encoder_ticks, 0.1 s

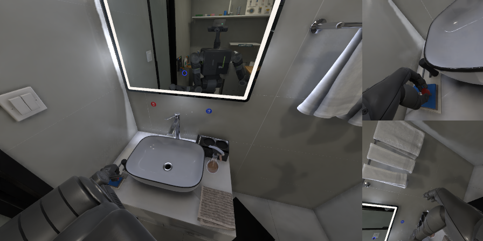R joints -6 32 45 120 93 -70 74, 384 -363 1127, 41 91 9, 85 -35 -39, 96, tips 15 -12 123, 21 106 124, 4 106 125, -13 107 122, -28 104 102. L joints 3 -11 82 115 18 -66 -34, 145 572 764, 3 13 -99, -62 -78 -12, 10, tips 15 -35 124, 24 -60 125, 6 -60 125, -10 -42 56, -22 -42 51. Torso joints 333. Base. Head 35 36. Camera 68 50 1440, 65 47 -60, 58 -82 -1
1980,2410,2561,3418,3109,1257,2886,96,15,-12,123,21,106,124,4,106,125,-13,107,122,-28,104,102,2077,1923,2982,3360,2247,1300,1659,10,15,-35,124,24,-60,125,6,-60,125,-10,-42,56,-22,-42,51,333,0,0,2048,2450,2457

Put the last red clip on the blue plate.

1980,2410,2561,3419,3109,1256,2886,96,15,-12,123,21,106,124,4,106,125,-13,107,122,-28,104,102,2076,1922,2983,3358,2249,1302,1658,0,17,-54,117,22,-49,122,6,-52,121,-10,-42,56,-21,-41,52,333,0,0,2048,2448,2457
